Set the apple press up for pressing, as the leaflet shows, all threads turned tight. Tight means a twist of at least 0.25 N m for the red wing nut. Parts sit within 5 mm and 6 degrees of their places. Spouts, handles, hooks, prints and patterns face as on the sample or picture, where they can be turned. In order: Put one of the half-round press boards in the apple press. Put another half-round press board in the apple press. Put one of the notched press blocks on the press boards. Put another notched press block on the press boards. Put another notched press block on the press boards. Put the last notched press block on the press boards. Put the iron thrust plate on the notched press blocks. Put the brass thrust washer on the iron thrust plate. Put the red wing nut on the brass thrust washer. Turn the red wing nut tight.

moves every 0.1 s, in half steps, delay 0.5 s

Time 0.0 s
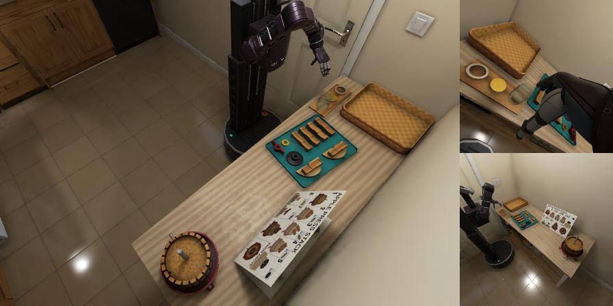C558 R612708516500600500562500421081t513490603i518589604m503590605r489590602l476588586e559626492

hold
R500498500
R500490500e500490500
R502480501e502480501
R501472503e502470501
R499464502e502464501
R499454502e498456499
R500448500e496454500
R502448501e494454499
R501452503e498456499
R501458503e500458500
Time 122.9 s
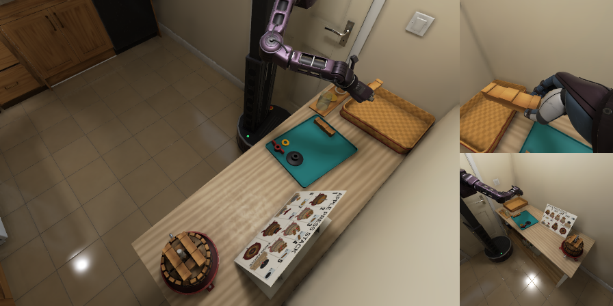C558 R630676434548576544568500426024t514520604i519556606m505556605r492536547l482535543e532639460

B491462500
Rt501530488m499488496 B490459500
B490456500
B489455500
B488453500
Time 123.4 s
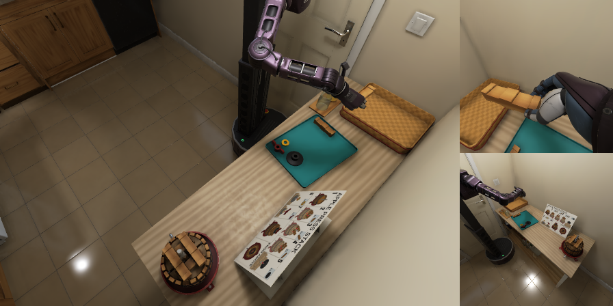C558 R618676423548576544568500426024t513520604i519556606m505556605r492536547l482535543e519639448

B488450500
B488448500
B487446500
B486445500
B486443500
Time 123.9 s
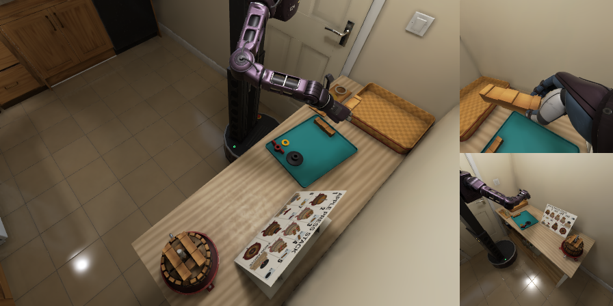C558 R600676407548576544568500426024t511520604i519556606m504557606r492536547l482535543e500639432

B486441500
B486441500
B485441500
B485439500
B485438500
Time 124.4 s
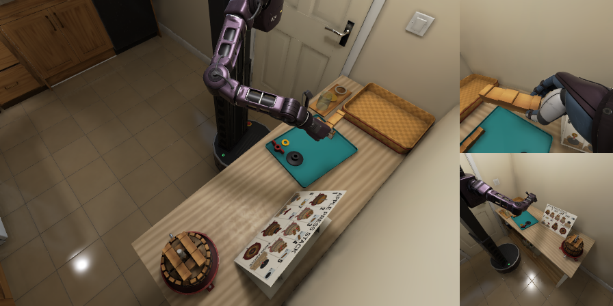C558 R577676387548576544568500426024t511520604i519556606m504557606r492536547l482535543e477639411

B485438499
B485438500
B485439500
Rt505529489i499483494m500487494 B485439500
B485439500
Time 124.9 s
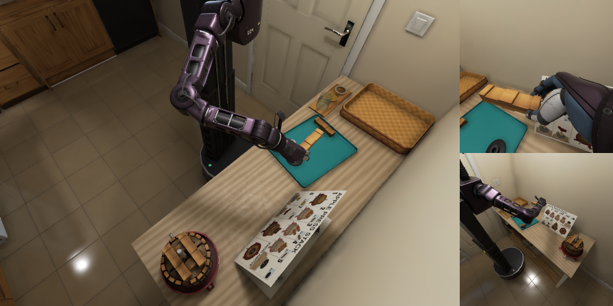C558 R552676364548576544568500426024t511520604i519556606m504557606r492536547l482535543e452639389

B485439500
B485440500
B486441500
B487442500
B487444500
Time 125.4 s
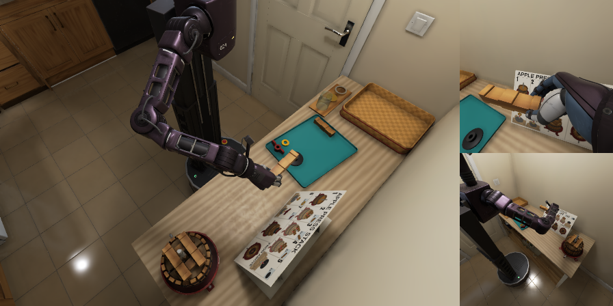C558 R525676341548576544568500426024t511520604i520556606m505557605r492536547l482535543e426639366

B487446500
B487448500
B487450500
B488451500
B489454500
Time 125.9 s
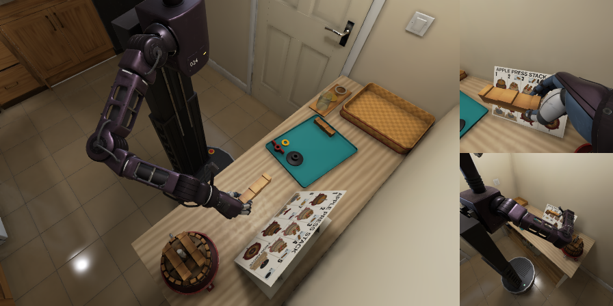C558 R500676318548576544568500426024t512520604i521556606m505557605r492536547l482535543e401639343

B489456500
B490459500
B491461500
B491464500
B492467500
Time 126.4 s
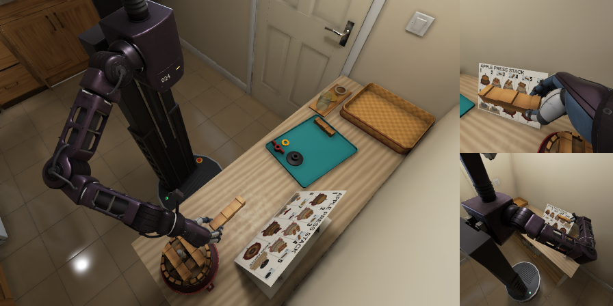C558 R478676300548576544568500426024t512520604i521556606m505557605r492536547l482535543e380639325

B493470500
B493473500
Rt506529489i497483494 B494476500
B495479500
B496482499
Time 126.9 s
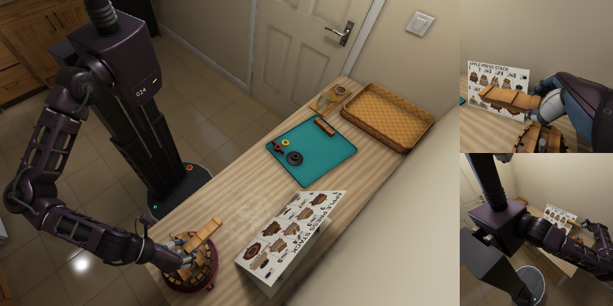C558 R462676285548576544568500426024t512520604i521556606m505557605r492536547l482535543e364639311

B496486500
B497489500
Rt503530489m500488496 B498493500
B499496500
hold
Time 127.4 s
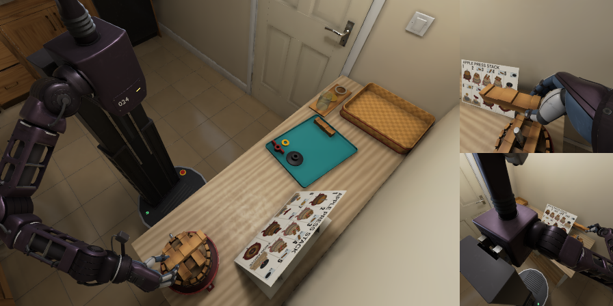C558 R451676276548576544568500426024t513520604i521556606m505556605r492536547l482535543e354639302

hold
hold
hold
hold
R511504497
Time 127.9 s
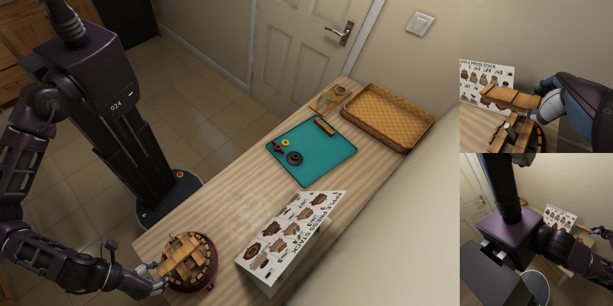C558 R448676273548576544568500426024t513520604i521556606m506557605r492536547l482535543e351639299

R521512492
R524538492
R520564494
R510580498
R503580500
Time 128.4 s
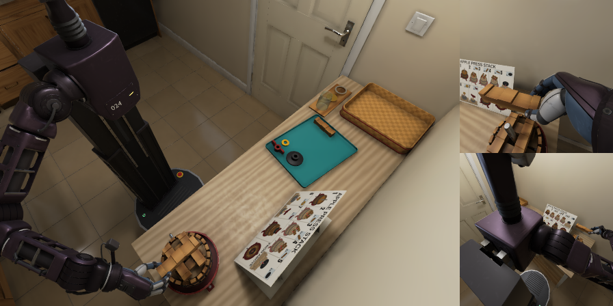C558 R448676272548576544568500426024t513520604i521556606m506557605r492536547l482535543e352640300

R500564503
R500542503
R500520503
hold
hold
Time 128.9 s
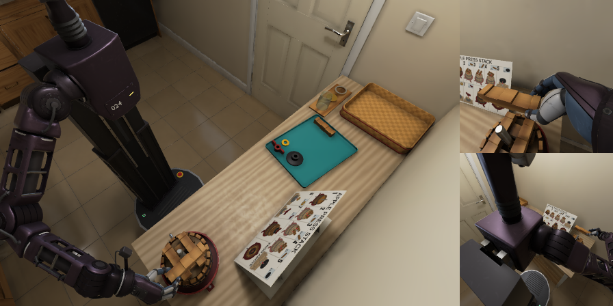C558 R453691270548576545568500427024t512520604i521556606m506557605r492536547l482535543e359650303

R500498503
hold
hold
hold
hold
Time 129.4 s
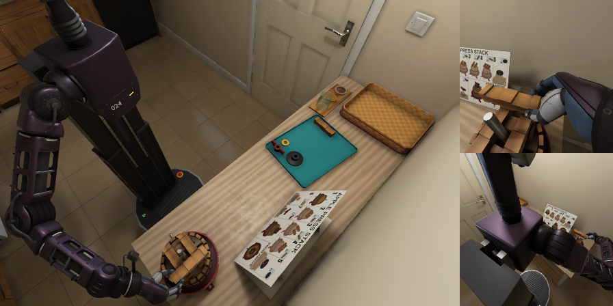C558 R453699270548576544568500426024t512520604i521556606m506557605r492536547l482535543e361653304

R502496504
hold
R500498503
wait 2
R495510509501502501500
R491522513
R485532516501502501500
R484536518503502500500
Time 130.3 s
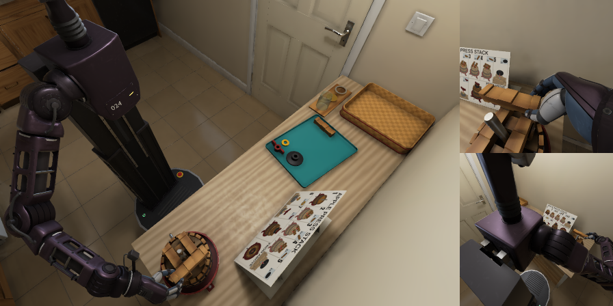C558 R453699270548576544568500426024t512520604i521556606m506557605r492536547l482535543e361653304

R491532513
R496526507
R499522504
R500518503
hold
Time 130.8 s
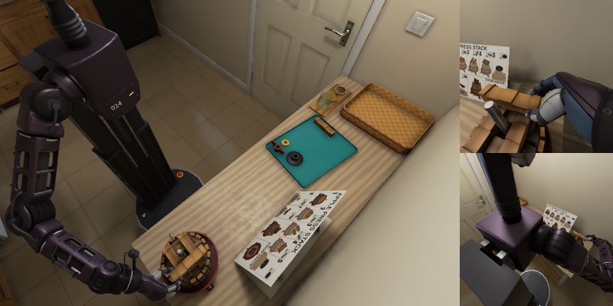C558 R450705273548576545566502425024t512520604i521556606m506557605r492536547l482535543e359655306

hold
R500498503
hold
hold
Rt502516496i498491497m499494498
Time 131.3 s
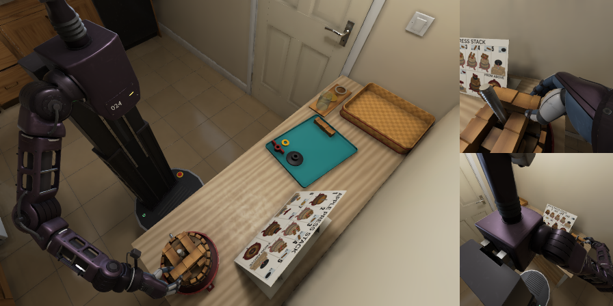C558 R449710274548575545566502425024t512520604i521556606m506557605r492536547l482535543e361658308

Rt500501500i500499500m500499500
Rt500498500i500502500m500502500
Rt500496500i500504500m500504500
Rt500492499i500511499m500510499r500500501l500500501
Rt500493500m500509500r500498505l501498502
Rt500497500i500505500m500505500r500499504l501498504
Rl500499503
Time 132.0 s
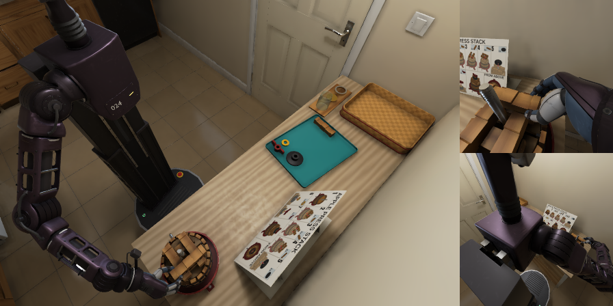C558 R449710274548575545566502425027t512517605i521557606m505558605r492536547l482535543e361658308

Rt500502500m500499500r500498503l500500502
Rr500498503l500500503
hold
hold
R501484501r500501501l500500501
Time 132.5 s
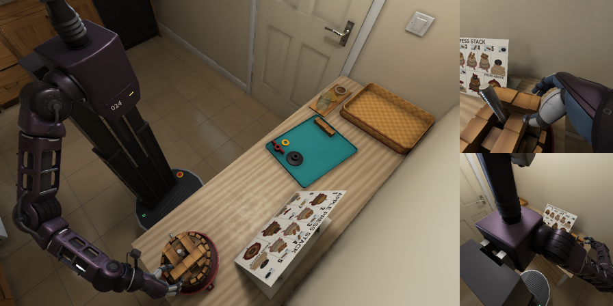C558 R449710274548575545566502425043t512511604i520567606m505567605r492535551l482533546e361658308

R501464501l500500501
R500442503r500501501
R502428504
R502422504
R500426503r500500501
R500444503
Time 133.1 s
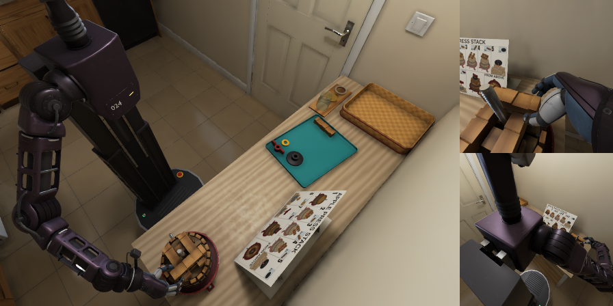C558 R449708274548575545566502425041t512513604i520566606m505566605r492533554l482533549e359656307

R501462501
R501478501
hold
hold
hold
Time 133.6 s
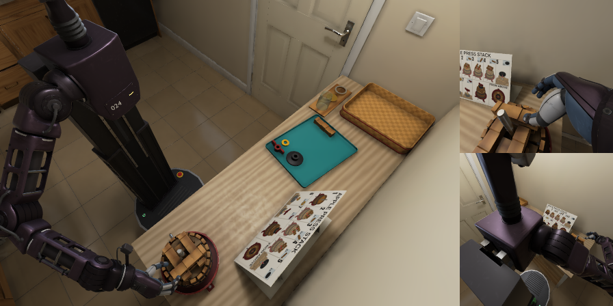C558 R449690274548576545566502425041t512513604i520566606m505566605r492533555l482533550e354647303

hold
hold
B501503500
B502508500
B503515500
B505521500
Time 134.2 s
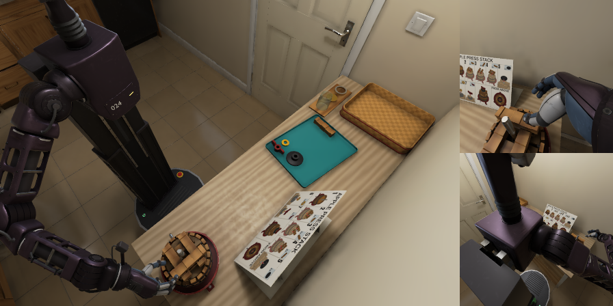C558 R449687274548575545566502425041t512513604i520566606m505566605r492533556l482533550e353645302

B507527499
B508533499
R503500503 B509538500
B510543500
B512548499
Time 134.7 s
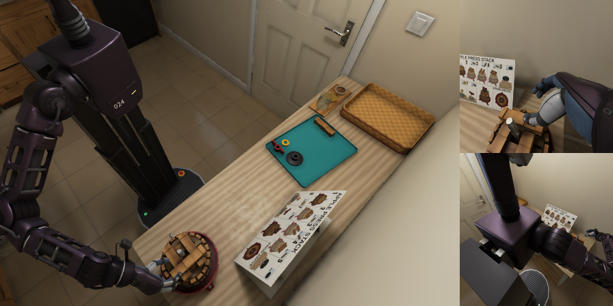C558 R453687277548575545566502425041t512513604i520566606m505566605r492533556l482533550e358645306

B513552499
B514556499
B514560499
B515562499
B516565499
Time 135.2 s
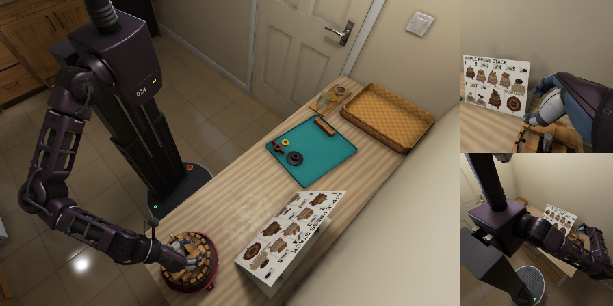C558 R470687292548575545566502425041t512513604i520566606m505566605r492533556l482533550e374645321

B516568499
B516569499
B517570500
B517570499
B517571499
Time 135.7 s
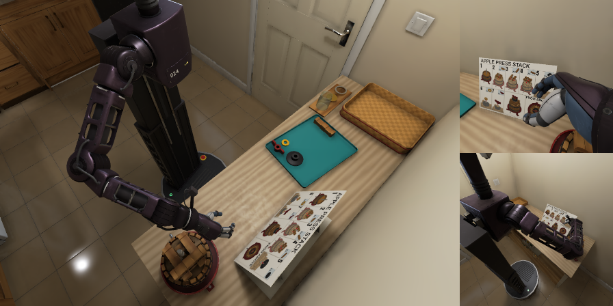C558 R495687315549575544566502425041t512513604i520566606m505566605r492533556l482533550e400645344

B517569499
B517568499
B516567499
B516565499
B515562499
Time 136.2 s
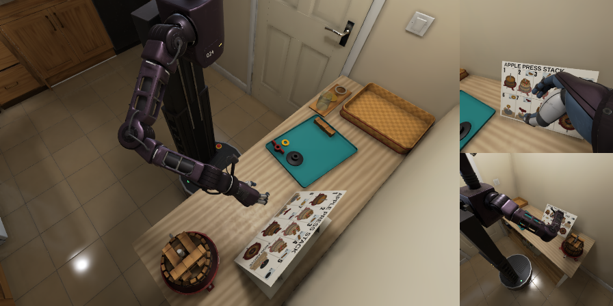C558 R525687341549575544566502425041t512513604i520566606m505566605r492533556l482533550e429645370

B514559499
B513556500
B512551500
B511546499
B510541499
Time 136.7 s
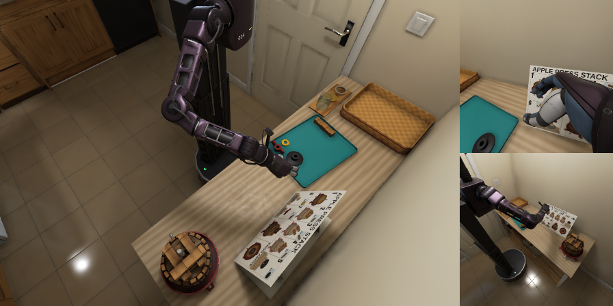C558 R553687365549575544565502424041t512513604i520566606m505566605r492533556l482533550e457645394

B509536500
B508531500
B506525499
B505520499
B503514500
